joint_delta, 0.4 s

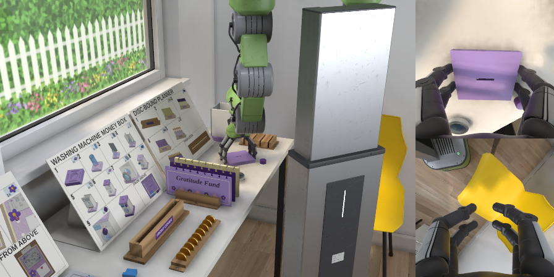R joints 41 -34 87 58 58 -146 25, 354 -433 200, 0 0 -100, 99 -14 -1, 27, tips 18 -21 147, 18 22 146, -18 21 147, -18 -21 147. L joints -19 -28 44 77 142 114 -111, 373 95 14, 0 0 -100, -5 -100 0, 107, tips 18 62 147, 18 -61 147, -18 -61 147, -18 63 147. Torso joints 780. Base. Camera -1208 865 812, 86 -35 -38, -38 -92 -1

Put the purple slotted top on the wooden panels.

R500500500500500500500501t500499500i500501500m500501500r500499500 L501499501501499502499481t500459498i500559491m500559491r500440492 B500500500
